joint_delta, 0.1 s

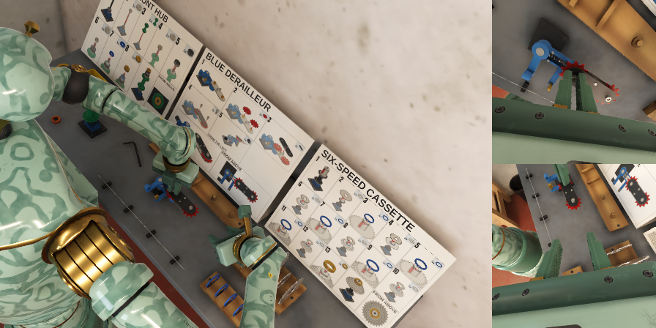R joints 21 71 -40 116 -94 57 -72, 368 -236 170, 15 69 -71, 98 -21 1, 38. L joints 60 7 -84 81 90 -105 -52, 407 -17 75, 1 1 -100, 36 -93 0, 9. Torso joints 456. Base. Camera -140 -610 1314, 49 34 -80, 71 -69 14

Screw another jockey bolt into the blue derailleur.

R499501500501500499500500 L500501499501503502215491 B500500500
